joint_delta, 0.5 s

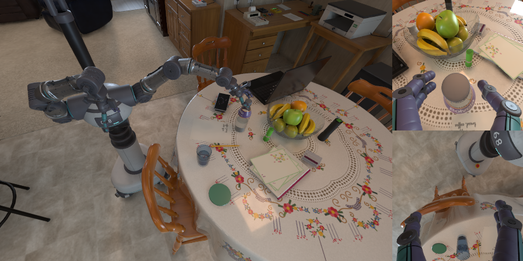R joints 144 -5 79 56 -36 -108 -88, 265 40 267, 0 0 -100, -89 46 0, 83, tips 0 -50 96, 8 49 97, -8 49 97. L joints 157 37 -39 55 -20 -34 92, 325 622 209, 43 63 -65, 75 -65 -14, 50, tips 0 30 96, 8 -31 97, -8 -31 97. Torso joints 146. Camera 790 138 764, -56 26 -78, 40 92 2

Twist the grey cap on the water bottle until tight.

R500499500499500500500500 L569414418729489675555522t500514500i500489500m500488500
